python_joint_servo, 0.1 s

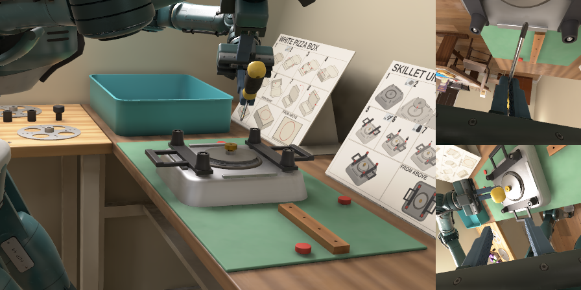R joints 99 52 -81 105 -55 68 -128, 439 -95 1131, 0 69 -72, 0 -72 -69, 51. L joints 78 48 -80 100 -63 55 -47, 474 66 1004, 1 -76 -65, 100 3 -1, 5. Torso joints 400. Base. Camera 318 -1206 1241, 8 96 -25, 100 -7 6
right.servo_j([1.720, 0.913, -1.422, 1.828, -0.954, 1.187, -2.242])
right.gripper.move(0.051)
left.servo_j([1.361, 0.835, -1.403, 1.746, -1.107, 0.959, -0.827])
left.gripper.move(0.005)
torso.move(0.400)
base.move(0.000, 0.000, 0.000)

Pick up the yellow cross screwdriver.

right.servo_j([1.720, 0.914, -1.422, 1.829, -0.955, 1.187, -2.241])
left.servo_j([1.324, 0.828, -1.386, 1.841, -1.113, 0.863, -0.799])
left.gripper.move(0.000)
